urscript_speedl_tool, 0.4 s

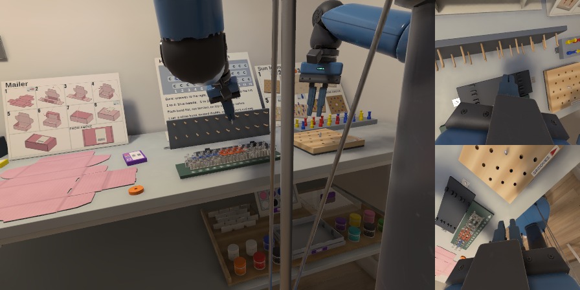R 248 119 643, -12 99 1, 91 11 -41, 12. L 34 139 798, 21 89 40, 98 -18 -13, 1. Base. Camera 250, -2 28 96, 100 8 0

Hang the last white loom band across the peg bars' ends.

speedl(in_tool([0.000, 0.000, 0.000, 0.00, 0.00, 0.00]), a=5) # right
rq_move(222) # right
speedl(in_tool([-0.025, -0.009, -0.007, -0.16, -0.02, -0.70]), a=5) # left
rq_move(241) # left
set_base([0.000, 0.000, 0.000])
